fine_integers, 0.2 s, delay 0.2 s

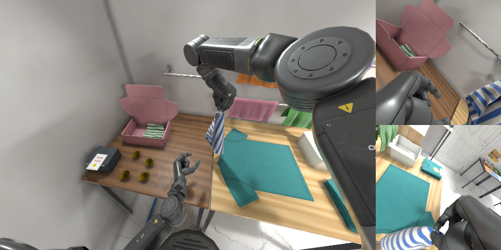R 514 -59 1132, 0 0 -100, -33 -94 0, 0, tips 16 40 122, 16 55 123, 7 45 63, -10 43 56, -22 42 51. L 412 35 915, 77 -62 -18, -63 -78 0, 24, tips 15 -20 124, 16 -74 125, 6 -44 74, -10 -40 66, -21 -40 59. Base. Head 8 42. Camera 80 12 1435, 72 10 -68, 14 -99 0
51399,-5900,113241,-30930,5332,-70,0,1569,3987,12196,1650,5479,12321,667,4509,6277,-1043,4277,5620,-2197,4213,5112,41172,3470,91505,20047,-7145,16817,2407,1499,-1981,12407,1554,-7391,12549,646,-4386,7434,-1006,-4010,6597,-2132,-3958,5910,0,0,0,1403,7354

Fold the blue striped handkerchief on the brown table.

51410,-5886,113235,-30933,5324,-66,0,1574,4152,12131,1646,5257,12256,664,4516,6278,-1064,4290,5630,-2150,4155,5185,41182,3482,91528,20051,-7150,16816,2381,1511,-1977,12408,1552,-7409,12551,642,-4347,7383,-1011,-4004,6558,-2081,-3963,5842,9,0,-1,1406,7355
